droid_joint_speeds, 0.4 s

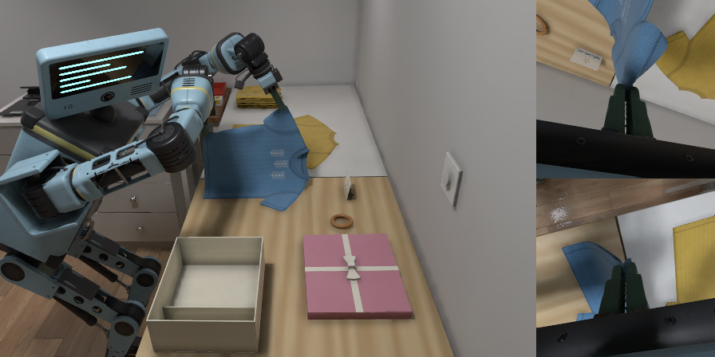R joints 142 -2 -76 86 107 -88 92, 410 146 999, -3 28 -96, -1 96 28, 4. L joints 149 28 -86 75 -93 93 -124, 659 180 1068, 44 1 -90, -14 99 -6, 4. Torso joints 278. Base. Camera 694 -1177 1581, -6 87 -50, 100 4 -4

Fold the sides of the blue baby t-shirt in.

[0.12, -0.08, 0.16, -0.26, 0.12, 0.01, -0.10, 0.96, 0.17, -0.06, 0.06, -0.17, -0.02, 0.06, -0.26, 0.96, 0.002, 0.000, 0.000, 0.000]
